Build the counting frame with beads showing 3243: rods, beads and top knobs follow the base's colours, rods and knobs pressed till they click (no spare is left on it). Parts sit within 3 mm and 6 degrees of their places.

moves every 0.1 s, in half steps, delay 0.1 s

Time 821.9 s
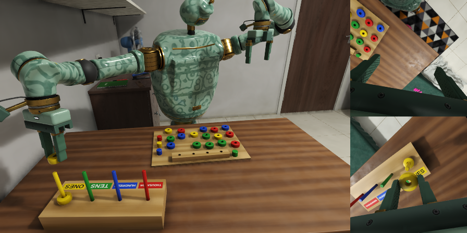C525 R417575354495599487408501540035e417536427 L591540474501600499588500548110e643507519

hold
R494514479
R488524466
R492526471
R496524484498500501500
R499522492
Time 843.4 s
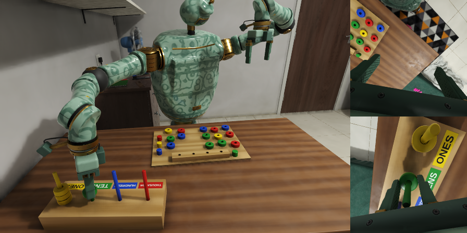C525 R435602348488599493451501587035e429543419 L591540474501600499588500548110e643507519

hold
R500504494
hold
R500504494500500500511
hold
hold
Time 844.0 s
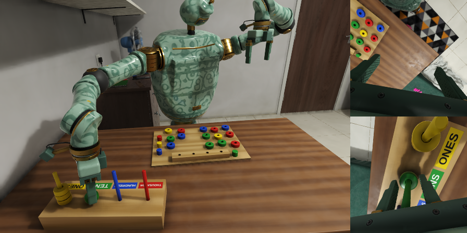C525 R435604349489599492451501587046e428544419 L591540474501600499588500548110e643507519

hold
R500500494
R504482499
R513464508
R540466535
R564478560
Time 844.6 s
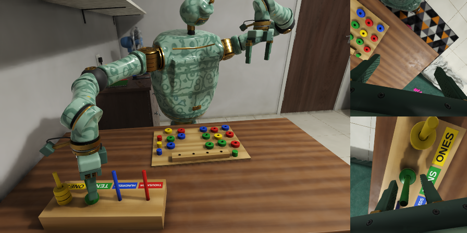C525 R437598351489599492451501587046e425541421 L591540474501600499588500548110e643507519

R578492576
R585504582
R587512582
R590514580
R590516580
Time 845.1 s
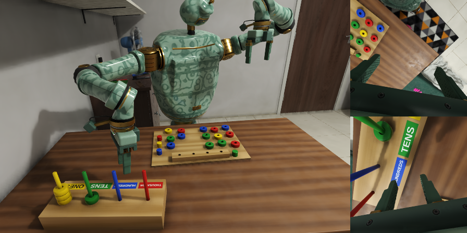C525 R462597374489599491451502587046e419542425 L591540474501600499588500548110e643507519

R590520578
R593522575504500501500
R595522574e520502484
R595522574
R597522574
